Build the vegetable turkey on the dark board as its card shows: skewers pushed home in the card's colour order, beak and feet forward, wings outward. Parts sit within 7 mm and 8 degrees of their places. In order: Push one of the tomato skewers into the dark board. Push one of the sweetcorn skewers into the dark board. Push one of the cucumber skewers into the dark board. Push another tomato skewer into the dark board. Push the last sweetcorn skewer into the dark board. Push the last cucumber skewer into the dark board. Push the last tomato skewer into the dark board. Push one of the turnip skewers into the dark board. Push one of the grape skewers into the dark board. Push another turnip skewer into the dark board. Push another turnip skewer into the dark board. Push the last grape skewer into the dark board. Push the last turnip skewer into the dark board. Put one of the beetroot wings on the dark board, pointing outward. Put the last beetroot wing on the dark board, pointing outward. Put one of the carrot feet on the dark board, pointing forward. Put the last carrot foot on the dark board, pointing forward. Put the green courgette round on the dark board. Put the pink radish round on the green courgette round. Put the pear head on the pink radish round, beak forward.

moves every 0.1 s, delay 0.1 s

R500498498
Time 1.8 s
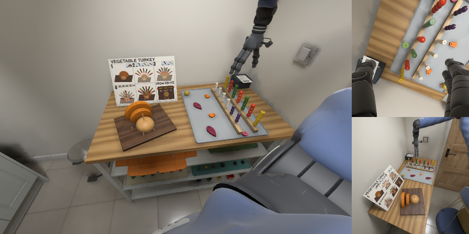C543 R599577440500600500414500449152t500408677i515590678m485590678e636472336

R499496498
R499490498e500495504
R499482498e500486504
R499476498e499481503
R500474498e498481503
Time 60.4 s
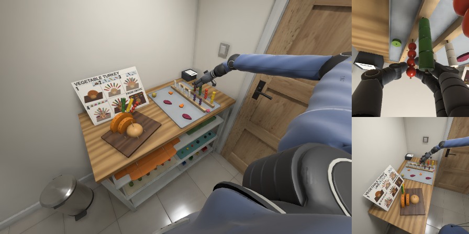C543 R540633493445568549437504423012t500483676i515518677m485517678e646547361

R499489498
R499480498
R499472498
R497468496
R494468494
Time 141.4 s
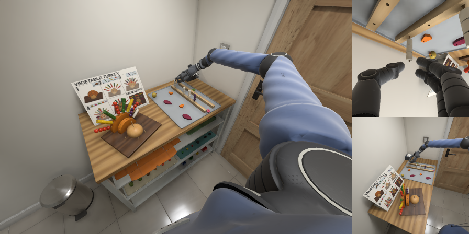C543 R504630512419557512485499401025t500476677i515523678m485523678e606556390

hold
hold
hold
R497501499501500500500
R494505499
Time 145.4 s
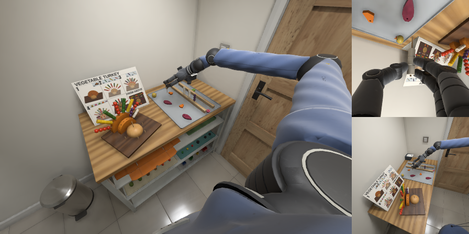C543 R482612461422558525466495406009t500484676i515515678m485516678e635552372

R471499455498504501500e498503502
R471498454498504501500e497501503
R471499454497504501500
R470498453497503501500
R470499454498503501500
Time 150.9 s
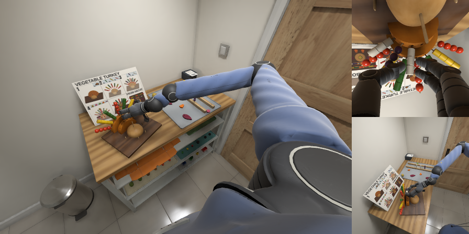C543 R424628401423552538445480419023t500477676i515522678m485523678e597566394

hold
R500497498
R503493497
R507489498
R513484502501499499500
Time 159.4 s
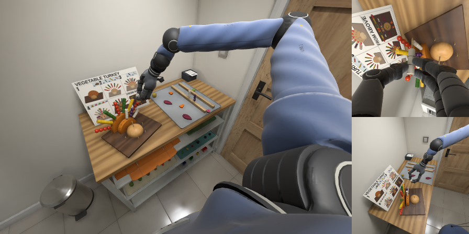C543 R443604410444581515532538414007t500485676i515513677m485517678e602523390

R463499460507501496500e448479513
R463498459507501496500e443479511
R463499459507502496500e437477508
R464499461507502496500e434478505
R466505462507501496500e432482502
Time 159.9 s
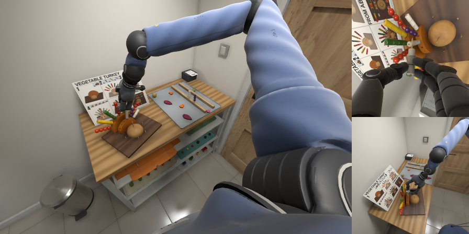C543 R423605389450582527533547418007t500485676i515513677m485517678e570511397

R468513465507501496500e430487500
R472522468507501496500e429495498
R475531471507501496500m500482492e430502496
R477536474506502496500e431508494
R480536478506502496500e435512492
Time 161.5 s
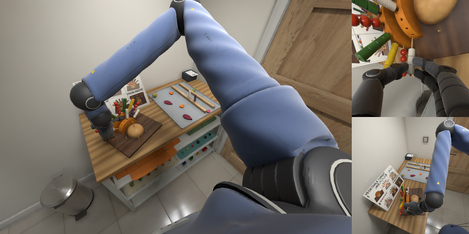C543 R403632368461580545537558427007t500485676i515513677m485517678e508511394

R501499499
hold
R500498499
hold
hold
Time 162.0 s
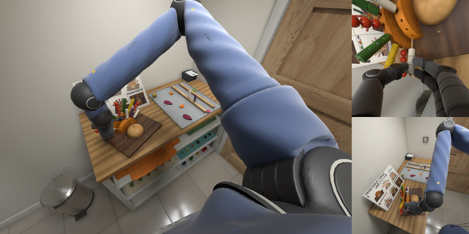C543 R404632368461580544537558427007t500485676i515513677m485517678e508511394

R500500499
R500502500
R500503502
R500503502i500489496m500481492
R500503501
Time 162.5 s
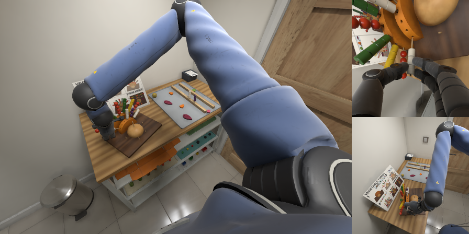C543 R404633370461580545536558427007t500485676i515513677m485517678e508512394

R499503501
R499503501
R500503501
R501502501
R502501502
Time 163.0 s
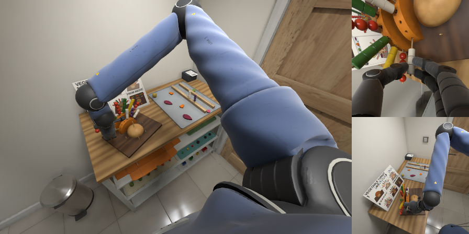C543 R404636371461580544536558427007t500485676i515513677m485517678e509515395

R502501502
R503501502
R503501502
R502502502
R502502502
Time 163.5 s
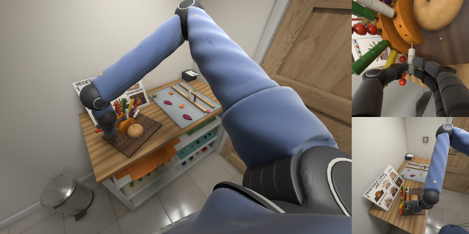C543 R405637373461581544537558427007t500485676i515513677m485517678e511516396

R502501502
R502501502
R502502502
R502502502
R502502502
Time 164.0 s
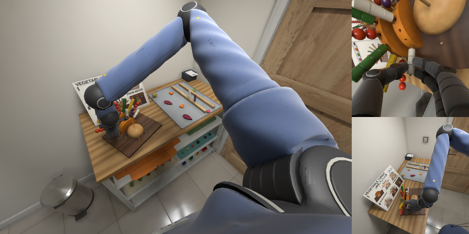C543 R407639375461580544536558427007t500485676i515513677m485517678e514518397

R502502501
R500499498
hold
hold
hold
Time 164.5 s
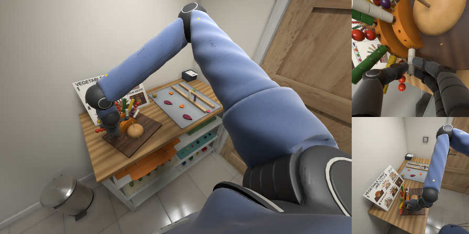C543 R407639375461580544536558427007t500485676i515513677m485517678e515518397

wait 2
Rt500512495i500492497m500486494
Rt500503499i500498499m500496499
Rt500499500i500501500m500501500
Rt500498500i500503500m500502500
Rt500497500i500504500m500503500
Rt500496500i500506500m500504500
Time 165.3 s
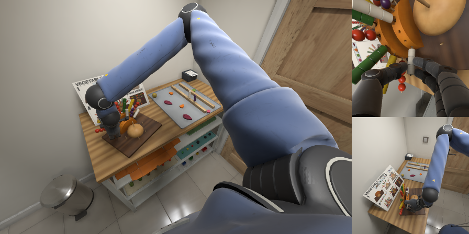C543 R407639375461580545536558427012t500482676i515515677m485519678e515518397

Rt500494500i500507500m500504499
Ri500505501m500503500
Ri500503501m500501500
hold
R500498498t500499501i500501500
R501494496
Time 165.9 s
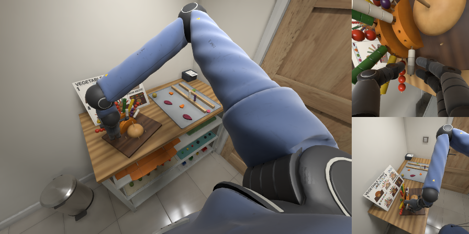C543 R407639375461580544536558427024t500476676i515522678m485523678e515518397

R504489494
R510483493
R516479496498500501500t500499500i500501500m500501500
R525477505496500502500
R531478514495499503500i500501500e567494507
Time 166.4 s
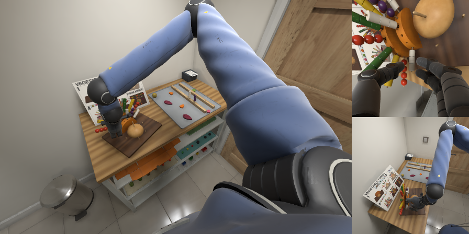C543 R413631374460581543536557426026t500475677i515523678m485524678e520514398

R533483519494499504500e574494504
R533487521493499503500e579505503
R533490523493498503500e582516501
R533494524494498504500e580520497
R534496524494499504500
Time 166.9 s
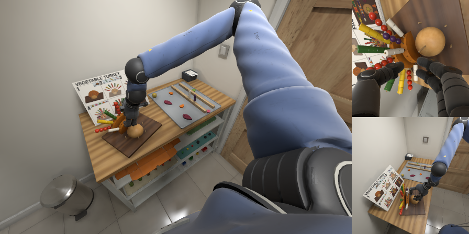C543 R431624385454582533534551421027t500474677i515524678m485524678e559513399

R536497525493499504500
R537498526493498504500
R540499528493498504500e572525480
R542499529492499505500e569522475
R543499529492499505500e563523473
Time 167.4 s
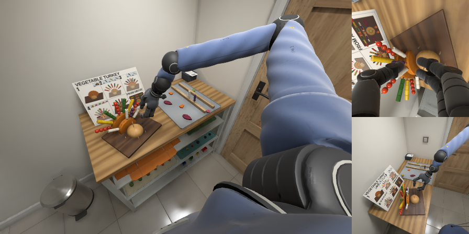C543 R452624400447582520533542415027t500474677i515524678m485524678e598526392

R543499530492498504500e556522473
R543499531492498504500e547519474
R543500530492499505500e542518474
R543499530492499505500e536517476
R543499530493499504500e529514479
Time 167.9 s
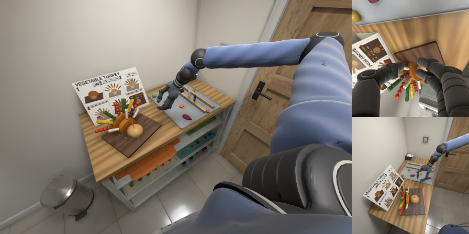C543 R476624417439579506532531411027t500474677i515524678m485524678e627536377

R543499530493499504500e523510482
R543499530492498504500
R543499530492498504500
R543500530492499504500
R542499530493499504500
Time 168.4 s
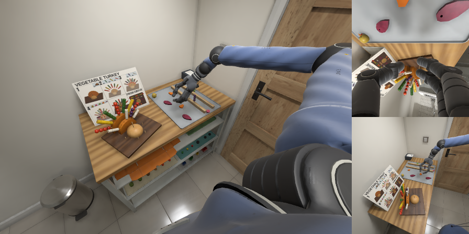C543 R500624435433573493532520408027t500474677i515524678m485524678e640542368

R542499530493499504500e499500500
R542500530492499504500e495498505
R542501530492499504500e491498509
R542506529493498504500
R541510529493498504500
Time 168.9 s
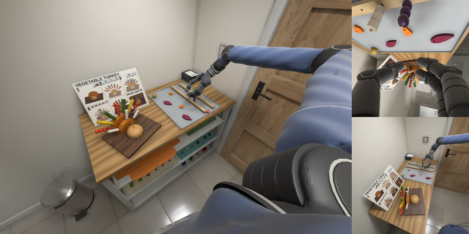C543 R524625452426565480533509406027t500474677i515524678m485524678e640543367

R536514526493499503500
R530515522494499502500
R520512514496499502500
R511508507498499501500
R505504502
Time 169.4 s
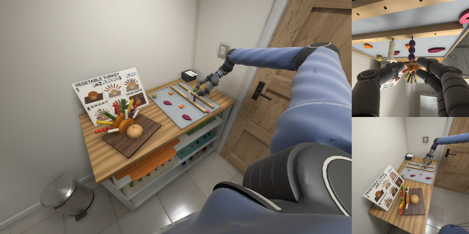C543 R541633464423557472535501406027t500474677i515524678m485524678e629543376

hold
hold
hold
hold
R499498498
hold
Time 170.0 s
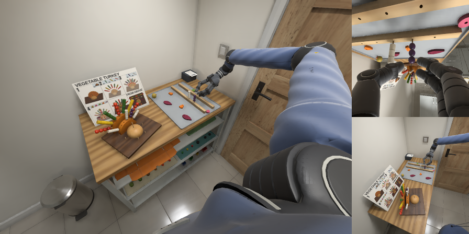C543 R542634465423557471536501407027t500474677i515524678m485524678e627543377

R498498497
hold
hold
hold
R497503497
R494508496
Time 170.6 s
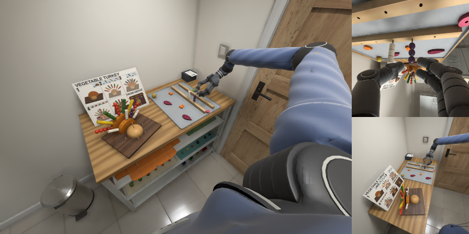C543 R541634464423557471536501407027t500474677i515524678m485524678e628543377

R491513496500500501500
R490516495t500505500i500496500m500495500
R492512496t500506500i500495500
R495507496t500506500i500495500m500495500
R497502497t500506500i500495500m500495500
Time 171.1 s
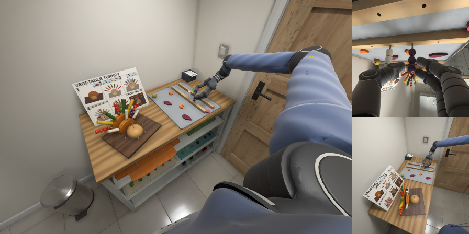C543 R537641463423557471536501407020t500478677i515521678m485521678e627547378

Rt500506500i500495500m500495500
Rt500500499i500495500m500499500
Ri500495500
Rt500510496i500495498m500492497
Rt500518493i500492496m500487495
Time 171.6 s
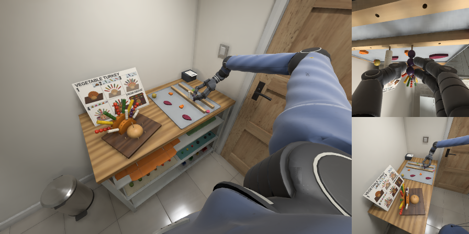C543 R536642463423557471536501407014t500480677i515515679m485519679e627548378

Rt500518494i500491496
Rt500515494m500487495
R499497498m500486495
R499496498
R499493498
